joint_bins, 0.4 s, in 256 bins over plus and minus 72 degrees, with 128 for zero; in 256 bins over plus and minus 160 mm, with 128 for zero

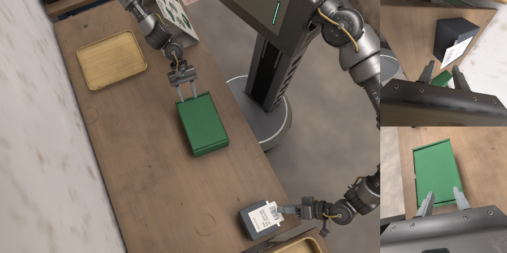R joints 70 35 -116 120 -16 -33 77, 407 -58 139, 25 59 -77, 92 -39 0, 47. L joints 51 73 -116 73 22 37 -5, 442 516 92, 52 -62 -58, 62 -20 76, 44. Torso joints 866. Base. Camera 726 422 1325, -19 -30 -94, -74 66 -6

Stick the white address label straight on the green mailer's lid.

128 128 128 128 128 128 128 108 130 125 129 126 125 127 128 9 128 128 128 128
